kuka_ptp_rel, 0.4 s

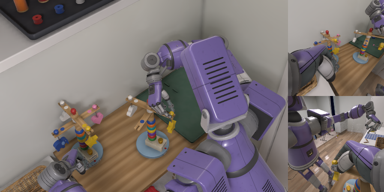R joints 123 38 -93 99 151 -84 -30, 323 -47 286, -63 -12 -77, -22 97 2, 7, tips 15 31 125, 15 62 126, 7 44 66, -10 41 59. L joints 93 86 -57 98 126 -74 -8, 422 323 267, -25 -43 -87, -87 50 0, 0, tips 21 -44 81, 18 -47 124, 6 -44 74, -10 -40 66. Torso joints 458. Base. Camera -219 681 1344, 47 -50 -72, -77 -63 -6

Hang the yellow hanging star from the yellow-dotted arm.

R: PTP_REL {A1 -2.84, A2 -0.05, A3 3.27, A4 -0.80, A5 -1.80, A6 -1.28, A7 1.11}
R: GRIP(0.0)
